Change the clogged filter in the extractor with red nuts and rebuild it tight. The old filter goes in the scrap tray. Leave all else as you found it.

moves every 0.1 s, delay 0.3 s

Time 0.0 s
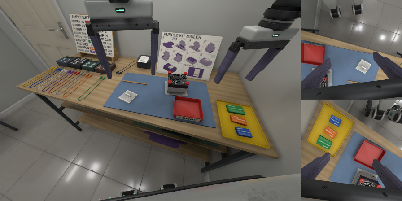C548 R581560334500600500401500488128e616492267 L484546324500600500401500488128e423490282 E493548

hold
R500497500 L500497500
R500490500e500491500 L500490500e500491500
R500482500e500482500 L500482500e500482500
R500477500e500478500 L500477500e500478500
R500476500e499478500 L500476500e501478500
R500477500e499479500 L500478500e501479500
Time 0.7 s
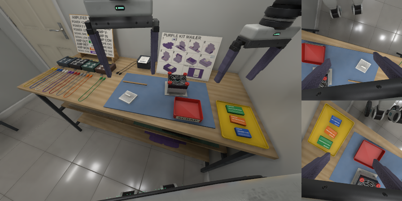C548 R582563331500600500401500488128e616497264 L485549322500600500401500488128e424495279 E493548

R500482500e500481500 L500482500e500481500
R500489500e501484501 L500489500e498484501
L500496500
hold
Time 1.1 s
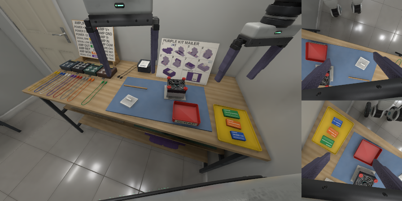C549 R582558332500600500401500487128e617493265 L484545321500600500401500487128e424491278 E493548

hold
hold
hold
B500500503
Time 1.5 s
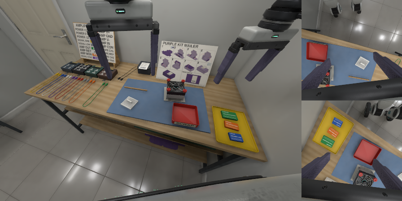C548 R584560332500600500401500489128e619491265 L487546322500600500401500488128e426490280 E493548

B502500513
L500500500 B504500527
R498500501 B506500542
L498500500 B508500554
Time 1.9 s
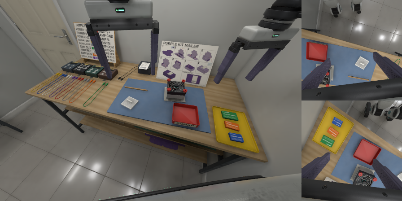C548 R584559332500600500401500488128e619491265 L486545322500600500401500488128e426490280 E493548

R499500501 L498500500 B509501563
R499500501 B510501568
B510501570
B510500569
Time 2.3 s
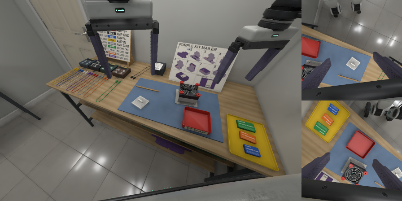C548 R577563339500600500401500485128e616495271 L480549326500600500401500484128e423494283 E493548

B509500564
B508501556
B506501545
B504500532
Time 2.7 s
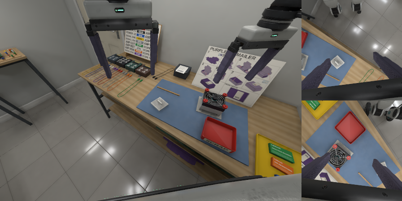C548 R578561335500600500401500484128e617493266 L481547321500600500401500484128e424492278 E493548

R502500499 B502500517
hold
R502500499 L502500500
hold
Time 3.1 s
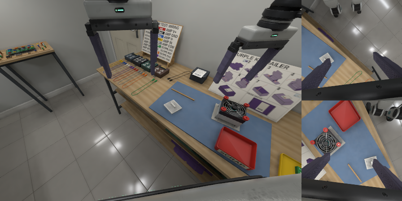C548 R579559332500600500401500487128e615491265 L482545320501600500401501486128e422489277 E493548

hold
hold
E498500
E482498
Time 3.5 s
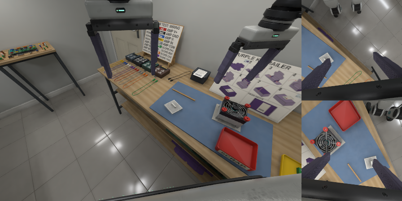C548 R580559331500600500401500487128e615491264 L483545320500600500401500487128e422489278 E493548

E453494
E419490
E395487
E386486
E396487
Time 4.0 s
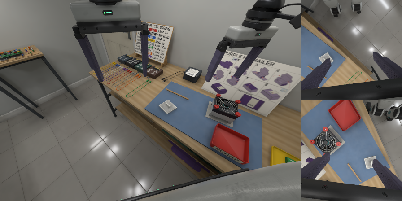C547 R574562337500600500402500480128e614494273 L478548319500600500402500480128e420492272 E486547

E423490
hold
hold
hold
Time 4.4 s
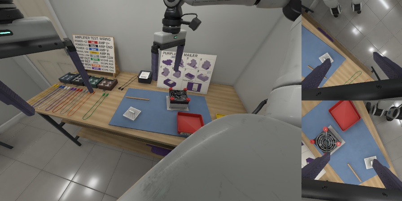C544 R520564358500600500421500438128e584497318 L442551299500600500421500438128e412495231 E459544

hold
hold
hold
hold
hold
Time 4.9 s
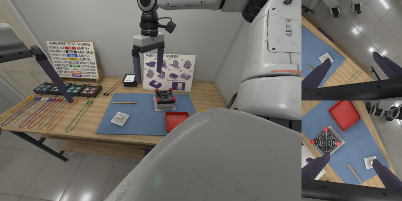C543 R499562359500600500430500429128e568494328 L429548290500600500430500428128e408493219 E453543

R502500502500501500500
R505499504501502500500
R509497507501504500500
R512496509501506501500e509500496
R516496512502508501500e512500495
R520496514502510501500e514501494
R523496515502511501500e516502494
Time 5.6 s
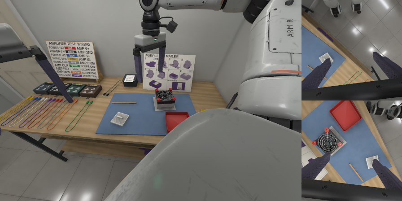C543 R501562360500600501428501431128e569495328 L429548290500600500430500428128e408493219 E453543

R526496516502512502500e518504493
R529497516502514502500e520506492
R532499516501515502500e520507492
R533501515501516502500e521509493
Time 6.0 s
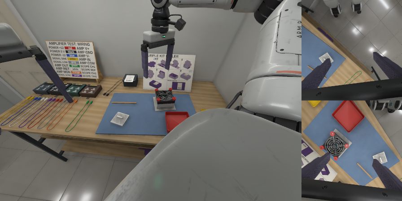C543 R510560366498600504418501442128e575495325 L429548290500600500430500428128e408492219 E453543

R534504514500516503500e522512493
R534507513499516503500e521514493
R533510511498517503500e519516493
R531514509498517503500
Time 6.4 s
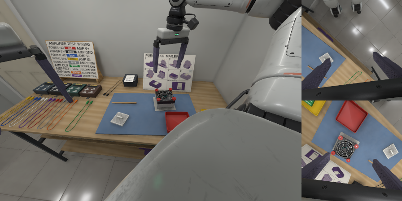C543 R523559373495600506407498462128e585499321 L429548290500600500430500428128e408492219 E453543

R528517506497516503500
R524520505496515503500e515522497
R519523504496514503500e512525500
R514526502495513502500e509525501
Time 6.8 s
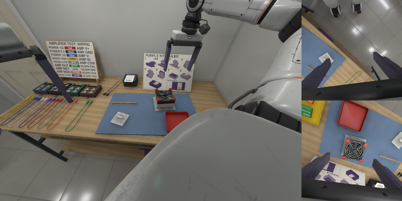C543 R538564377491599506401492487128e594507318 L429548290500600500430500428128e408493219 E453543

R509527501495512502500e506526503
R504527500495510502500e503526505
R498526500495509501500e500525506
R493525500495508501500e496525510
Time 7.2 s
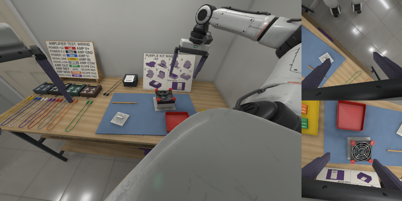C543 R547574379486599502401486510128e600518318 L429548290500600500430500428128e408493219 E453543

R489522500495507500500e493522511
R487520500496506499500e491517512
R485518501497505498500
R483514502498503498500
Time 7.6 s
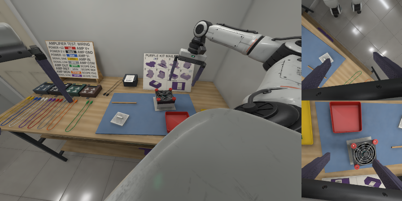C543 R546585379483598496404485525128e600529320 L429548290500600500430500428128e408492219 E453543

R482511502498503498500
R483508503499503497500e486509512
R483505504500502497500e486501511 Le500498500
R484502505501502496500e486499511
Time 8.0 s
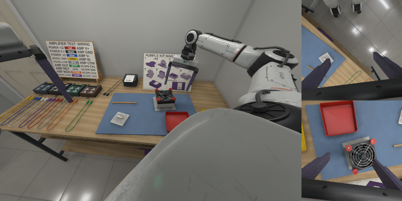C543 R540593380485598492406488533128e595536326 L429548290500600500430500428128e408492219 E453543

R484499506502502496500e485497510 Le501501500
R486497506503501496500e487497509
R490497506503501496500e489496507 Le500500499
R491496505502502496500e488496506
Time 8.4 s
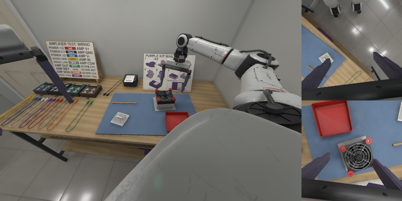C543 R533596381489599492407493537128e589538331 L429549290500600500430500428128e408493219 E453543

R492495506503502497500e490496505
R494496505503501497500e492495503
R495495504502501498500e494494503 Le500499500
R497496504502501498500e495496502
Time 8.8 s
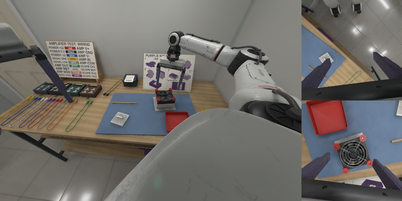C543 R527594384496600496408498539128e582536335 L429548290500600500430500428128e408492219 E453543

R498497503e496498502
R498498502501500499500e497497501
Re500499500
hold
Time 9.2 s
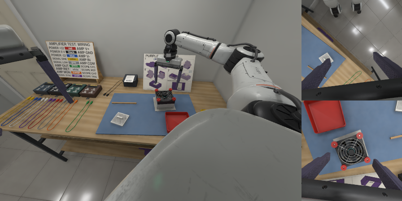C543 R525593386499600499408500540128e580535336 L429549290500600500430500428128e408492219 E453543

hold
hold
R499501501500503500460
R494505504500519500460
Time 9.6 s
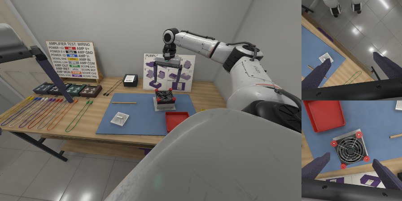C543 R525592387500600500408500540128e580534336 L429548290500600500430500428128e408492219 E453543

R489510509500535500460
R483516513500542500500
R479519516500544500500
R479520516500544500460e475502508
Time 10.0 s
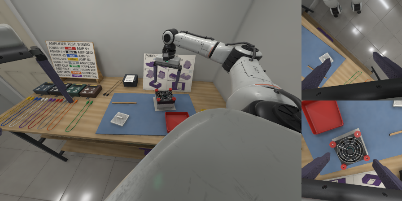C543 R524593387500600500414500551128e578534337 L429549290500600500430500428128e408492219 E453543

R482520515501544500460e478501506
R487520511501544500460
R491518507501541501460
R496511504501525501477
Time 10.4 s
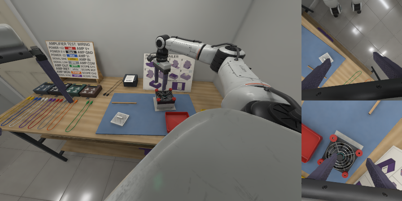C543 R516601394500600499464501593088e568536341 L429549290500600500430500428128e408492219 E453543

hold
R500500500500501500500
hold
hold
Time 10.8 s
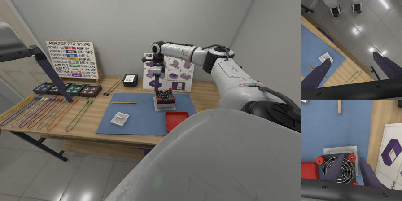C543 R512608397500600500518500598048e563537343 L429548290500600500430500428128e408492219 E453543

hold
R500505500
R500510500
R500512500
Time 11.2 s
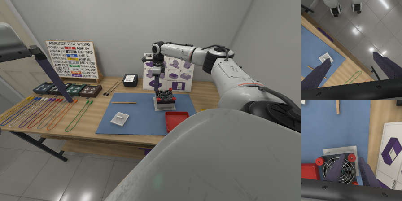C543 R511608398500600500519500598044e563537343 L429548290500600500430500428128e408492219 E453543

R500510500
R500506500
hold
hold
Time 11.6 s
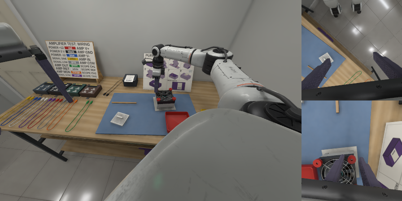C543 R512612397500600500519500598044e563538343 L429548290500600500430500428128e408492219 E453543

R500499500500500500460
R500499500500500500460
R500500500500500500460
hold
R500500500500500500460
R500500500500500500476
R500500500500498500500
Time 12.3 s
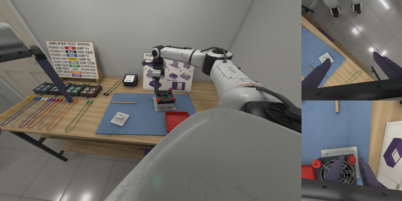C543 R512613398500600500519500598043e562539343 L429548290500600500430500428128e408492219 E453543

R500500500500489500500
R500500500500477500500
R500500500500463500500
R500500500500453500500e500497500
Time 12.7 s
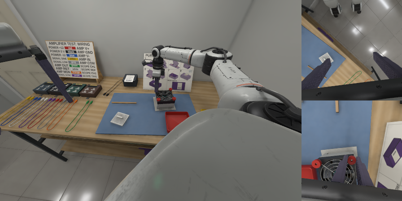C543 R512613398500600500518500598024e562539343 L429548290500600500430500428128e408492219 E453543

R500500500500448500500
R500500500500447500500
R500500500500447500500
R500500500500447500500
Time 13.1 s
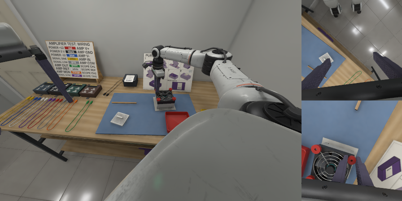C543 R512613398500600500467500594024e562539343 L429548290500600500430500428128e408492219 E453543

R500500500500447500500e502498499
R500500500500447500500
R500500500500447500500
R500500500500447501500
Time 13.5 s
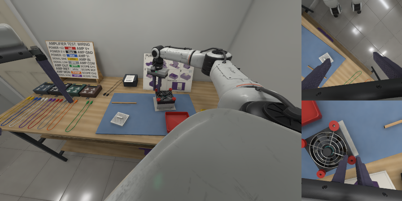C543 R512613398500600500409500541024e562539343 L429549290500600500430500428128e408492219 E453543

R500500500500447500500
R500500500500447500500e499497501
R500500500500447500500
R500500500500447500500
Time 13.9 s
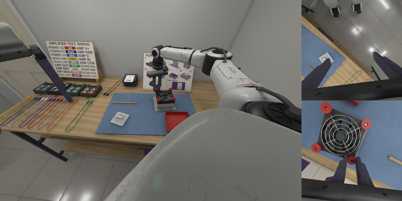C543 R512613398500600500407500463024e563539343 L429548290500600500430500428128e408492219 E453543

R500500500500448500500
R500500500500448500500
R500500500500447500500e499498501
R500500500500447500500
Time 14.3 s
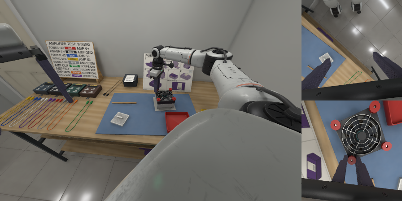C543 R512613398500600500463500407024e563539343 L429548290500600500430500428128e408492219 E453543

R500500500500447500500
R500500500500447500500
R500500500500447500500
R500500500500447500500e499498501
